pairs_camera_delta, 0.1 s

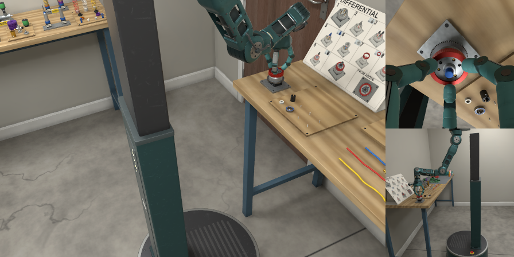R 326 -237 1472, 7 78 62, 64 45 -63, 38, tips 0 -28 152, 24 14 152, -24 14 152. Base. Camera 830, -6 -78 -63

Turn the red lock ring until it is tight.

position x=+0 y=+2 z=+2 rotation rx=+1.3 ry=+15.2 rz=+12.2 grip=+1 thumb thumb_x=+0 thumb_y=+0 thumb_z=+0 index index_x=+1 index_y=+0 index_z=+1 middle middle_x=+0 middle_y=+0 middle_z=+0 | base forward=+0 left=+0 turn_left=+0.0
